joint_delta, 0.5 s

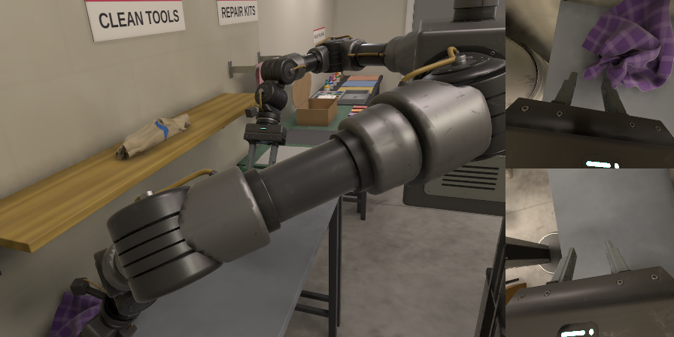R joints 87 41 -92 107 -55 10 -113, 508 -127 239, 0 57 -82, 100 1 0, 49. L joints 74 41 -113 76 -28 -27 -65, 670 386 45, 57 8 -82, -3 -99 -12, 43. Torso joints 886. Base. Camera 128 759 637, 38 -84 -38, -92 -38 -8

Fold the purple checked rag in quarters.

L471465498421528530482500 B500500500
